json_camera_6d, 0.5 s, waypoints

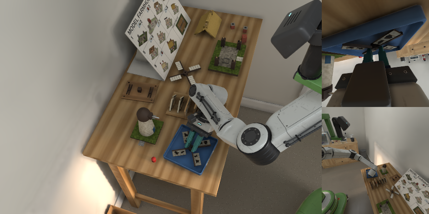R 119 154 1246, -35 88 33, 79 47 -40, 21. Camera 1983, -8 -55 -83
{"arm": {"position": [0.119, 0.154, 1.246], "rotation": [0.501, -0.115, 0.858, 0.789, 0.467, -0.399], "gripper": 0.021}}

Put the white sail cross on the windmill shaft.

{"arm": {"position": [0.118, 0.151, 1.241], "rotation": [0.492, -0.118, 0.863, 0.790, 0.477, -0.385], "gripper": 0.036}}
